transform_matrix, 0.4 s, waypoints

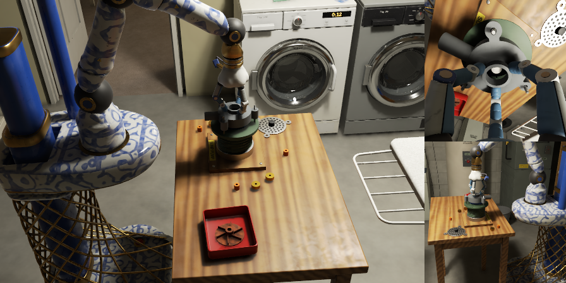R 475 26 982, 0 0 -100, 100 4 0, 40, tips 0 -26 146, 26 16 146, -23 15 146. Base. Camera 410 -1197 1784, -1 80 -61, 100 -3 -4
matrix: -0.036 0.999 0.001 0.475 0.999 0.036 0.001 0.026 0.001 0.001 -1.000 0.982; gripper: 0.040; thumb: 0.000 -0.026 0.146; index: 0.026 0.016 0.146; middle: -0.023 0.015 0.146
base: 0.000 0.000 0.000

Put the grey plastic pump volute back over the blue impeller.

matrix: -0.036 0.999 0.002 0.476 0.999 0.036 0.001 0.026 0.001 0.003 -1.000 0.972; gripper: 0.025; thumb: 0.000 -0.011 0.140; index: 0.004 0.005 0.136; middle: -0.002 0.006 0.136
